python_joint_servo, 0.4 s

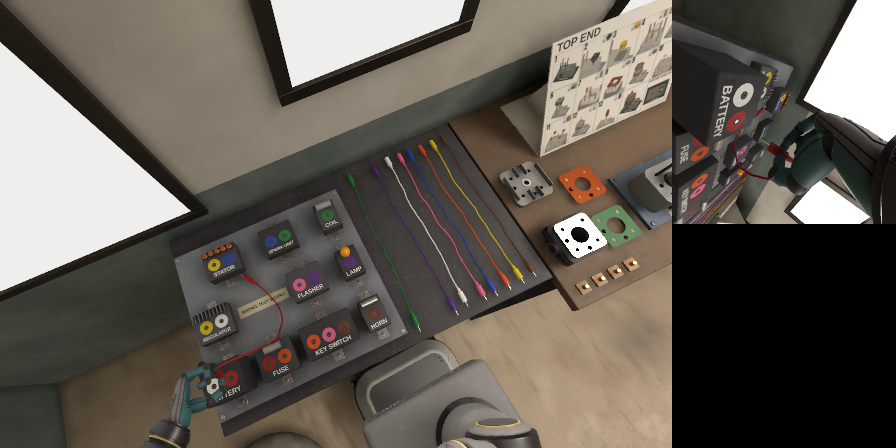R joints -69 65 -2 42 -57 99 33, 385 375 166, 10 -90 -43, 97 18 -15, 2, tips 15 28 90, 16 48 92, 5 38 54. Torso joints 583. Base. Camera 282 130 901, 35 -11 -93, -45 -89 -6
arm.servo_j([-1.207, 1.134, -0.043, 0.736, -0.989, 1.735, 0.582])
arm.gripper.move(0.002)
arm.move_thumb(0.015, 0.028, 0.090)
arm.move_index(0.016, 0.048, 0.092)
arm.move_middle(0.005, 0.038, 0.054)
torso.move(0.583)
base.move(0.000, 0.000, 0.000)

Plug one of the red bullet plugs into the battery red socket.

arm.servo_j([-1.318, 1.037, -0.099, 1.099, -1.148, 1.534, 0.759])
arm.gripper.move(0.000)
arm.move_thumb(0.015, 0.032, 0.089)
arm.move_index(0.016, 0.044, 0.090)
